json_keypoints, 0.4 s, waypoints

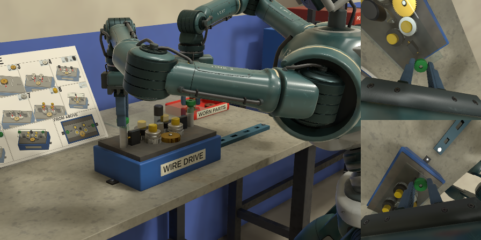R 392 -97 156, 1 0 -100, -90 -43 -1, 28. L 496 114 154, -1 0 -100, -26 97 1, 28. Base. Camera -4 1191 514, 30 -91 -29, -95 -31 0
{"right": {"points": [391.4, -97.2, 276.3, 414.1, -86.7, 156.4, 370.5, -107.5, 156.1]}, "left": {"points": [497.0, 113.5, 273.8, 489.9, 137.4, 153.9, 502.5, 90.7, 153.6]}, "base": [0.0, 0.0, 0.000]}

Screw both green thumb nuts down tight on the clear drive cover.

{"right": {"points": [390.9, -98.7, 275.4, 408.1, -91.0, 155.4, 374.3, -106.6, 155.3]}, "left": {"points": [496.6, 111.6, 273.8, 500.0, 130.5, 153.9, 492.1, 94.7, 153.6]}}
